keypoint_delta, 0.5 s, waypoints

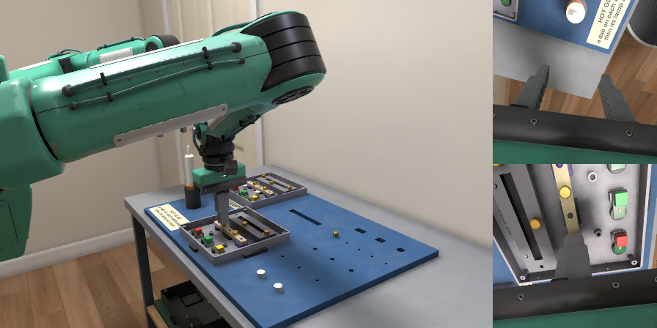R -73 383 871, 1 100 -1, -86 0 -51, 0. L -211 219 1089, 0 100 -1, -78 0 -62, 60. Base. Camera 438, -1 28 96, 100 5 0

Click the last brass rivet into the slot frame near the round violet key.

R556484490521500514476499488 L499498498500501502500500503 B500500500
